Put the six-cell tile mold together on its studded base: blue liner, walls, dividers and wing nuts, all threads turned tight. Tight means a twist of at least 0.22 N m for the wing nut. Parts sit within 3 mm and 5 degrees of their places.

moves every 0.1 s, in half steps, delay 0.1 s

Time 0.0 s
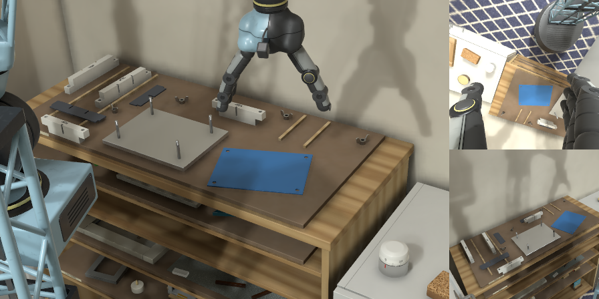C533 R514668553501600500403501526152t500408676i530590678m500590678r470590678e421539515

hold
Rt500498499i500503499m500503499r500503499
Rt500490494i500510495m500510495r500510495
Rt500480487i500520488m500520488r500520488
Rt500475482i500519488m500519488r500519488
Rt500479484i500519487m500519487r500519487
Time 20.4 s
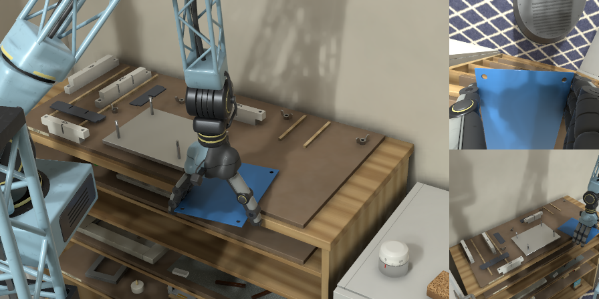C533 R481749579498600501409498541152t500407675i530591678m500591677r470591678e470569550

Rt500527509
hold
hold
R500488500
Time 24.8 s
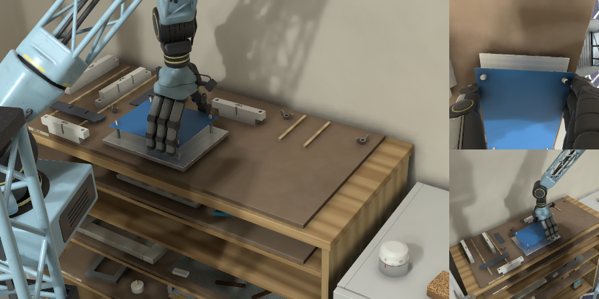C533 R462737644500600498443498418152t500406675i530591678m500591678r470591678e476584567

R499500499i500490504m500489504r500489504
R499502496t500519507
R500502497m500490504r500490504
R503502500
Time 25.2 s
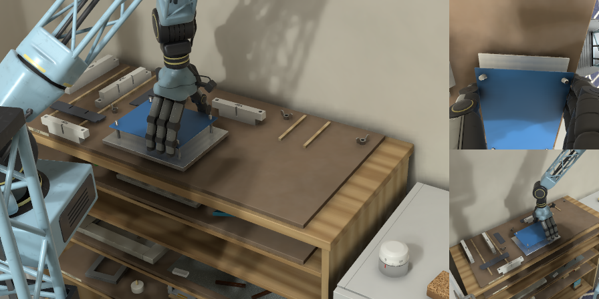C533 R462738644500600499443499418152t500406675i530591678m500591678r470591678e476584567

Rt500520507m500489504r500489504
R500502503
hold
R499502501
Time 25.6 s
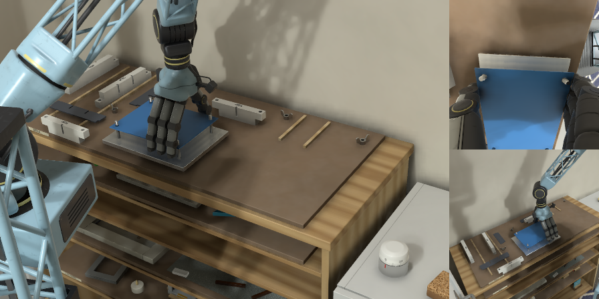C533 R462738644500600498443498418152t500406675i530591678m500591678r470591678e476584568

hold
R500502500
hold
hold
Rt500518507m500489504r500489504
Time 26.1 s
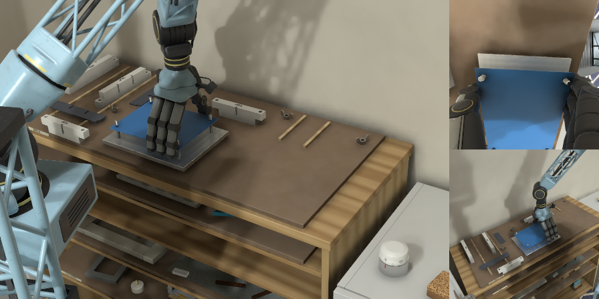C533 R462739644500600498443499418152t500406675i530591678m500591678r470591678e476585568

hold
R500500500501500501500
R500510500
R500518500503500503500t500517506i500491503m500491503r500491503
R500516500t500506502i500497501m500497501r500497501
Rt500499500i500501500m500501500r500501500
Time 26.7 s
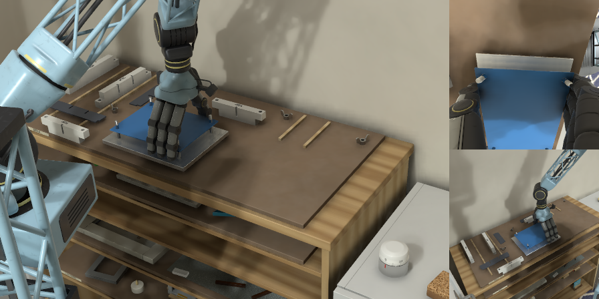C533 R462741644499600499443499418152t500405675i530591678m500591678r470591678e477586568

Rt500499500m500501500r500501500
Rt500499500i500501500m500501500r500501500
Rt500500499i500500499m500501499r500501499
Rt500498498i500502498m500503498r500503498
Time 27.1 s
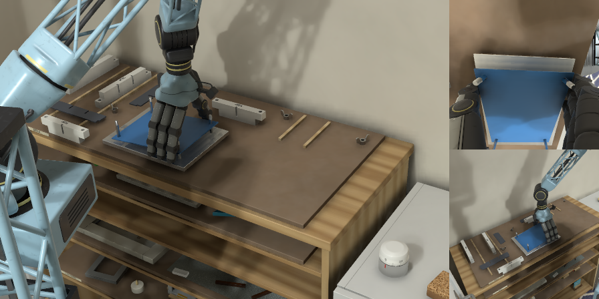C533 R462741644498600500443499418152t500403674i530594677m500593677r470593678e477586568

Rt500494496i500506496m500506496r500507496
Rt500495497r500506496
hold
hold
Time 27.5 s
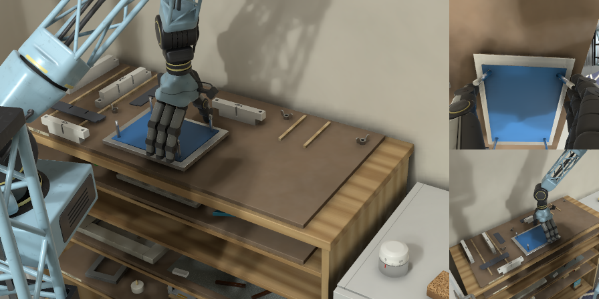C533 R462741644498600500443499418152t500400671i530598674m500598674r470598674e478586568

hold
hold
hold
R500482500t500502501i500496502m500496502r500497502
R499466501500502500500t500505503i500493504m500492504r500494504
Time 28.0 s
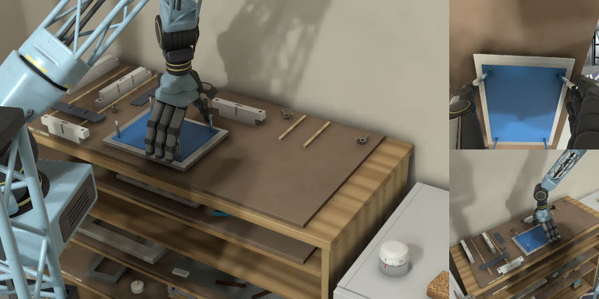C533 R462741644498600500443499418152t500399670i530599673m500599673r470599673e478586568

R492460509500506500500t500508506i500490505m500489505r500491505
R487470522500512500500t500509504i500489503m500489503r500489503
R478482538500522500500t500511503i500490502m500491502r500488502
R470490551500530500500t500511501i500491500m500491500r500490500
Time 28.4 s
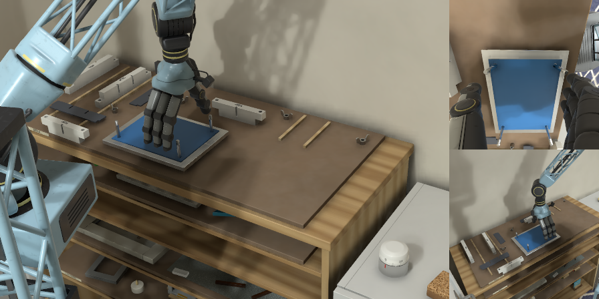C533 R460734647498600500438499422152t500407676i530587678m500587678r470588678e475582567

R462494557500534500500t500509500i500491500m500491500r500491500
R462494560500536500500t500509500i500490500m500490500r500490500e474510547
R464496559500536500500t500509500i500490500m500490500r500490500e474510547
R464496559500534500500t500508500i500489500m500489500r500489500
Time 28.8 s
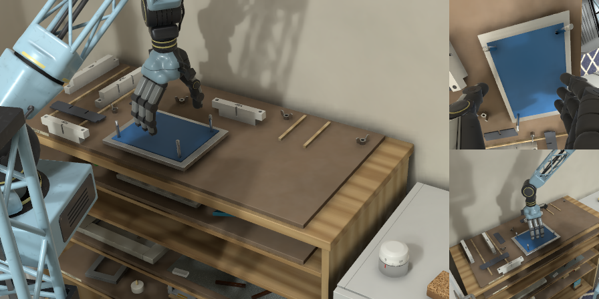C533 R452733659498600500420499440132t500419676i530575678m500575678r470575678e469583576

R465496560500534500500t500508500i500489500m500489500r500489500
R462494560500534500500t500507499i500489500m500489500r500489500
R464494559500534500500t500508499i500489500m500489500r500489500
R464494559501534501500t500508499i500489500m500489500r500489500
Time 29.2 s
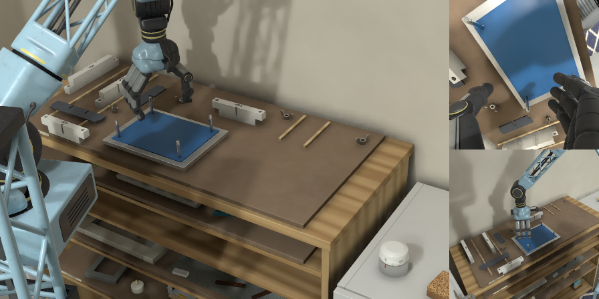C533 R445732672498600500407498462110t500428676i530562678m500561678r470561678e463585586

R464496559501534501500t500509500i500488500m500488500r500488500
R465496557500536500500t500510500i500488500m500488500r500488500
R464496559500536500500t500511500i500488500m500488500r500488500
R464494559501534499500t500511500i500489500m500489500r500489500
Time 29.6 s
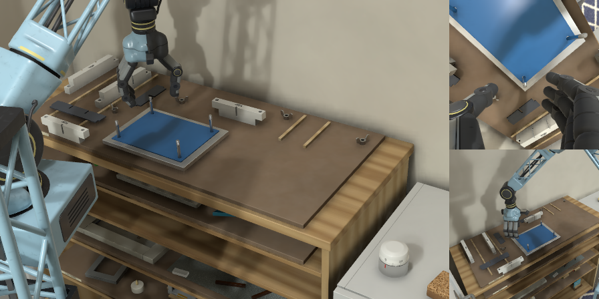C533 R437731685497600501401497488086t500438676i530548678m500547678r470547678e455588595

R464494559500534500500t500511500i500489500m500489500r500489500
R464494559500534500500t500510500i500488500m500488500r500488500
R465496560501534501500t500511500i500488500m500488500r500488500
R464496559501536501500t500511500i500489500m500494500r500489500
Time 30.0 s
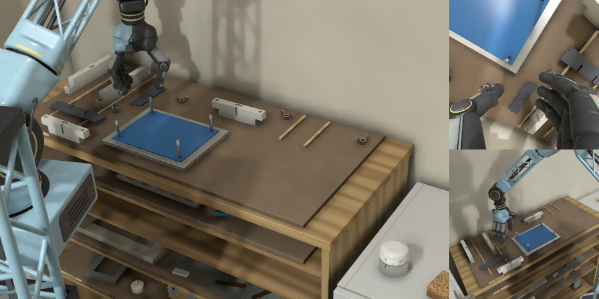C533 R430730697497600501401497513060t500450676i530534678m500533678r470534678e447591603

R465496557500536500500t500512500i500495500m500495500r500495500
R462496560500534500500t500512500i500496500m500496500r500497500
R464494559500534500500t500512500
R464494559501534501500t500504500i500499500m500499500
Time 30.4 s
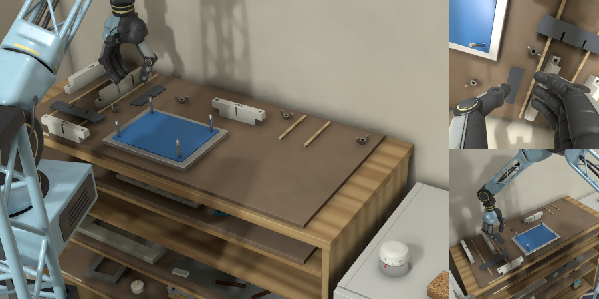C533 R422729710497600501408496538040t500463676i530526678m500527678r470526678e439596611

R464496559501534501500t500506498i500496499m500496499r500496499
R467496556500532500500t500502500i500499500m500499500r500499500
R478498533500522500500t500505500i500501500
R492498512i500501500m500501500
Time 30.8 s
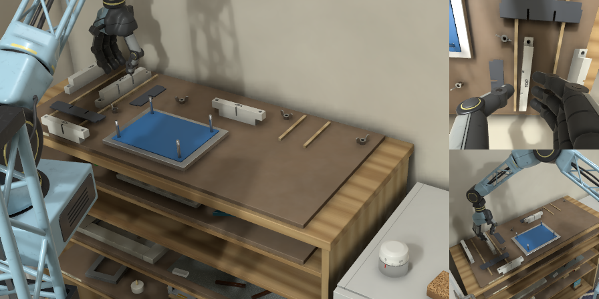C533 R415728721496600502419496559032t500469675i530524678m500524678r470524678e430602619

Rt500502500i500499500m500499500r500499500
Rt500508498i500495499m500495499r500496499
Rt500501500i500501500m500501500r500501500
Rm500502500
